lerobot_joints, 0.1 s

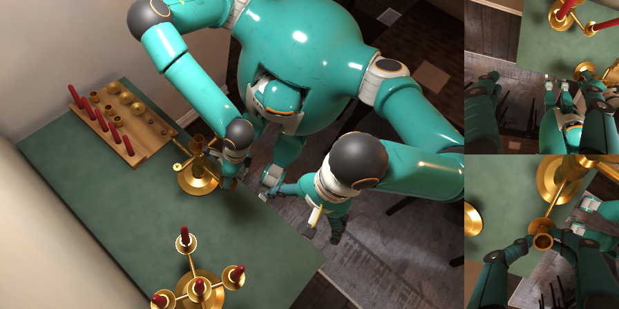R joints 127 37 -104 105 -69 62 66, 402 8 199, 0 0 -100, -95 -31 0, 20, tips 0 -19 145, 12 19 146, -12 19 146. L joints 114 63 -61 84 -73 114 -37, 489 209 441, 0 0 -100, 0 -100 0, 126, tips 0 75 145, 12 -74 147, -12 -74 147. Torso joints 457. Base. Camera 746 138 1014, -44 -17 -88, -52 85 10
{"right_j1.pos": 126.5, "right_j2.pos": 36.7, "right_j3.pos": -104.3, "right_j4.pos": 104.7, "right_j5.pos": -69.3, "right_j6.pos": 62.2, "right_j7.pos": 66.1, "right_grip.pos": 16, "right_thumb_x.pos": 0.0, "right_thumb_y.pos": -18.7, "right_thumb_z.pos": 145.3, "right_index_x.pos": 11.5, "right_index_y.pos": 18.6, "right_index_z.pos": 146.4, "right_middle_x.pos": -11.5, "right_middle_y.pos": 18.8, "right_middle_z.pos": 146.5, "left_j1.pos": 114.4, "left_j2.pos": 62.9, "left_j3.pos": -60.7, "left_j4.pos": 84.0, "left_j5.pos": -72.9, "left_j6.pos": 114.3, "left_j7.pos": -37.3, "left_grip.pos": 100, "left_thumb_x.pos": 0.0, "left_thumb_y.pos": 75.1, "left_thumb_z.pos": 145.4, "left_index_x.pos": 11.5, "left_index_y.pos": -74.1, "left_index_z.pos": 146.5, "left_middle_x.pos": -11.5, "left_middle_y.pos": -74.1, "left_middle_z.pos": 146.5, "t1.pos": 456.6, "forward.pos": 0.0, "left.pos": 0.0, "turn_left.pos": 0.0}

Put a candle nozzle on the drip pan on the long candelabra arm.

{"right_j1.pos": 128.8, "right_j2.pos": 36.6, "right_j3.pos": -107.1, "right_j4.pos": 105.1, "right_j5.pos": -67.3, "right_j6.pos": 59.8, "right_j7.pos": 91.9, "right_grip.pos": 4, "right_thumb_x.pos": 0.0, "right_thumb_y.pos": -6.2, "right_thumb_z.pos": 140.7, "right_index_x.pos": 11.5, "right_index_y.pos": 9.5, "right_index_z.pos": 143.5, "right_middle_x.pos": -11.5, "right_middle_y.pos": 9.4, "right_middle_z.pos": 143.4, "left_j1.pos": 114.5, "left_j2.pos": 62.8, "left_j3.pos": -60.7, "left_j4.pos": 84.0, "left_j5.pos": -72.9, "left_j6.pos": 114.3, "left_j7.pos": -37.2, "left_grip.pos": 100, "left_thumb_x.pos": 0.0, "left_thumb_y.pos": 75.2, "left_thumb_z.pos": 145.4, "left_index_x.pos": 11.5, "left_index_y.pos": -74.1, "left_index_z.pos": 146.5, "left_middle_x.pos": -11.5, "left_middle_y.pos": -74.1, "left_middle_z.pos": 146.5, "t1.pos": 456.8, "forward.pos": 0.1, "left.pos": -0.1, "turn_left.pos": 0.0}
